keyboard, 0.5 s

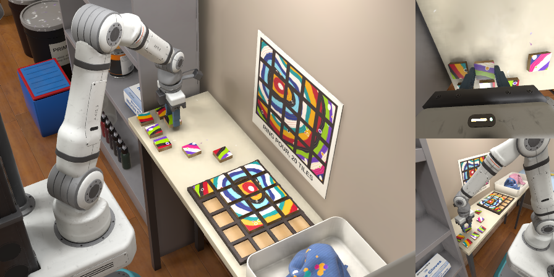R -113 1222 1427, 0 100 1, 44 0 -90, 43. Camera 2057, 0 68 74, 100 0 0

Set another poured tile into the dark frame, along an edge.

> d41 r28 s75 e14 x10
